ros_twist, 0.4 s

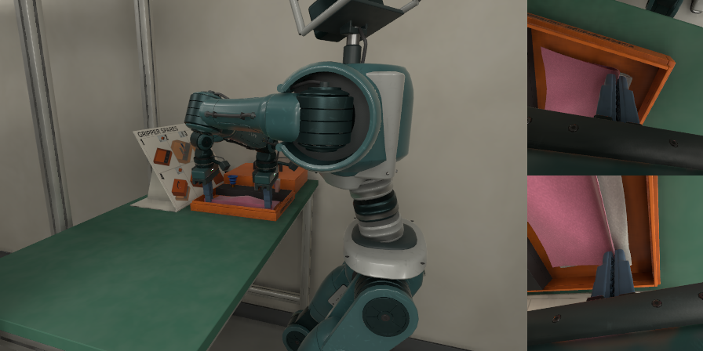R 499 -206 35, -1 -15 -99, -2 99 -15, 2. L 284 -211 36, 0 -15 -99, -3 99 -15, 2. Base. Camera -37 785 389, 31 -92 -24, -95 -32 0

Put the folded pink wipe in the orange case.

right_twist: {linear: {x: -0.001, y: 0.011, z: -0.011}, angular: {x: 0.06, y: -0.01, z: 0.00}}
right_gripper: {position: 0.000}
left_twist: {linear: {x: 0.000, y: 0.011, z: -0.011}, angular: {x: 0.06, y: 0.00, z: 0.00}}
left_gripper: {position: 0.000}
cmd_vel: {linear: {x: 0.000, y: 0.000}, angular: {z: 0.000}}
